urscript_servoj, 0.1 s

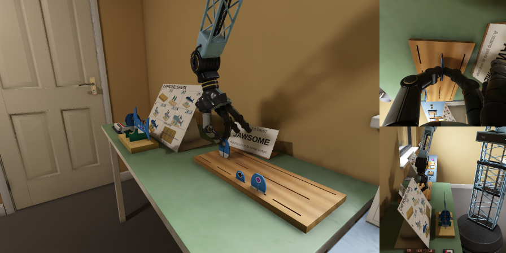R joints 64 86 42 94 83 -56 -97, 553 -392 85, -16 -22 -96, 66 -75 6, 0, tips 0 -11 175, 30 114 166, 0 9 177, -30 114 166. Torso joints 816. Camera -100 -380 298, 96 15 -25, 15 -99 -2
servoj([1.1137, 1.5051, 0.7247, 1.6383, 1.4511, -0.9731, -1.7012])
rq_move(255)
set_thumb([0.000, -0.011, 0.175])
set_index([0.030, 0.114, 0.166])
set_middle([0.000, 0.009, 0.177])
set_ring([-0.030, 0.114, 0.166])
set_torso([0.816])

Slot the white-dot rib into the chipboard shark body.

servoj([1.1267, 1.4607, 0.7432, 1.6794, 1.4719, -0.9887, -1.7019])
set_thumb([0.000, 0.008, 0.165])
set_index([0.030, 0.106, 0.171])
set_middle([0.000, -0.022, 0.159])
set_ring([-0.030, 0.107, 0.171])
